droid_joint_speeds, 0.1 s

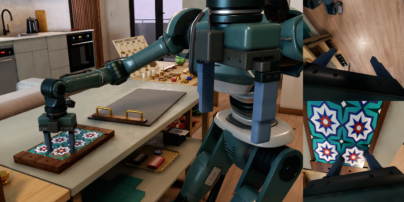R joints 58 27 -61 73 59 -93 -27, 545 -184 39, 0 -1 -100, -91 42 0, 66. L joints 2 109 12 100 111 -100 13, 358 472 339, 0 0 -100, 0 100 0, 110. Torso joints 389. Base. Camera 589 792 479, -34 -89 -29, -93 36 -3

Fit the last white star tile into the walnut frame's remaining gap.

[0.00, 0.00, 0.00, 0.00, 0.00, 0.00, 0.00, 0.26, 0.00, 0.00, 0.00, 0.00, 0.00, 0.00, 0.00, 0.00, 0.000, 0.000, 0.000, 0.00]
